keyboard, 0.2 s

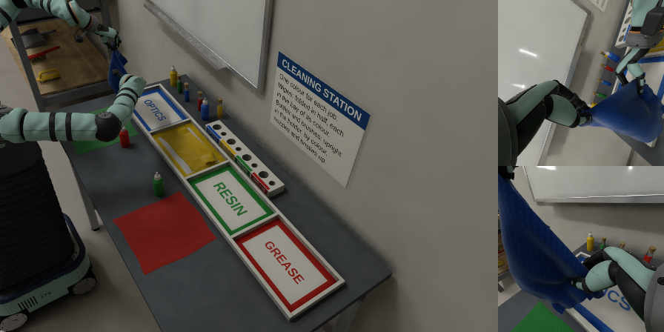R -427 936 1439, -58 68 44, 62 2 78, 0, tips 13 33 104, 18 45 105, 3 42 105. L -486 784 1487, 5 95 32, -97 12 -22, 0, tips 13 -31 105, 18 -43 106, 3 -42 105. Base. Camera 1066, 5 68 73, 100 -7 0

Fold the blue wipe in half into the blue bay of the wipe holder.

R> d6 r3 s15 k3 e2 l3 L> a1 f6 s1 k2 q2
